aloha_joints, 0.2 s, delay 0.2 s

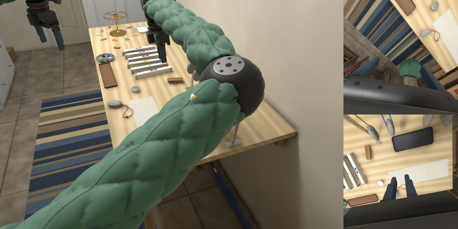R joints 106 17 -97 77 -82 91 -86, 885 37 261, 10 -7 -99, -57 -82 0, 22. L joints 115 67 -95 114 106 -102 49, 643 382 318, 0 0 -100, 0 -100 0, 110. Torso joints 559. Camera 246 -478 688, 60 44 -66, 59 -81 0
[1.998, 1.168, -1.650, 1.998, 1.857, -1.787, 0.855, 1.00, 1.849, 0.289, -1.695, 1.346, -1.423, 1.596, -1.499, 0.20, 0.559]

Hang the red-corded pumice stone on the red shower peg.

[1.999, 1.169, -1.649, 1.999, 1.857, -1.788, 0.855, 1.00, 1.760, 0.293, -1.718, 1.527, -1.449, 1.501, -1.322, 0.20, 0.558]
